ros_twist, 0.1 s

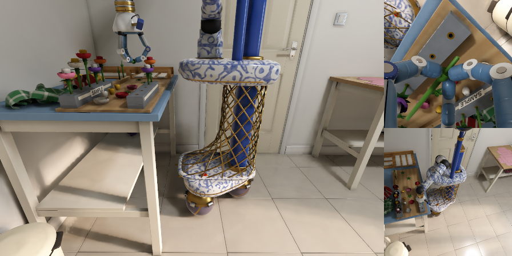R 368 427 968, -1 -7 -100, 99 16 -2, 11, tips 0 -17 132, 8 5 132, -12 8 133. Base. Camera 167 1120 1015, -1 -92 -39, -100 1 1

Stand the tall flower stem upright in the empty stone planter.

twist: {linear: {x: -0.001, y: -0.015, z: 0.021}, angular: {x: -0.28, y: 0.06, z: 0.61}}
gripper: {position: 0.000}
thumb: {thumb_x: 0.000, thumb_y: 0.000, thumb_z: 0.000}
index: {index_x: 0.000, index_y: 0.000, index_z: 0.000}
middle: {middle_x: 0.000, middle_y: 0.000, middle_z: 0.000}
cmd_vel: {linear: {x: 0.000, y: 0.000}, angular: {z: 0.00}}
